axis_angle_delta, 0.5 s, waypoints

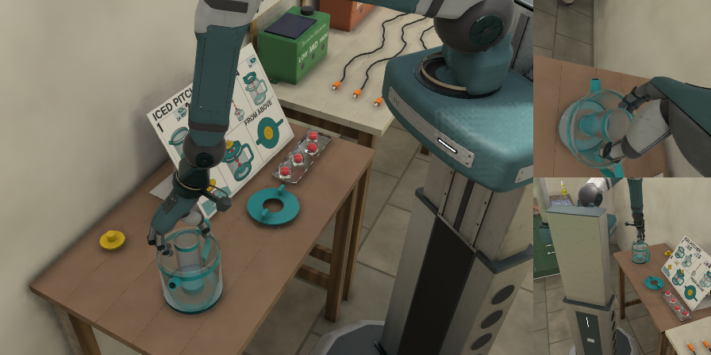R 506 -163 160, -28 -7 -96, 95 -12 -27, 64, tips 15 7 125, 21 86 126, 4 87 125. Base. Camera 679 581 974, -32 -68 -65, -90 43 0

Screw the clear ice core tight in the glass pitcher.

position: -0.3 0.4 -0.2; rotation: -0.53 -0.13 0.84 56.4; gripper: 5.6; thumb: 0.0 0.5 0.0; index: 0.0 -0.4 0.0; middle: 0.0 -0.5 0.0
base: 0.0 0.0 0.0
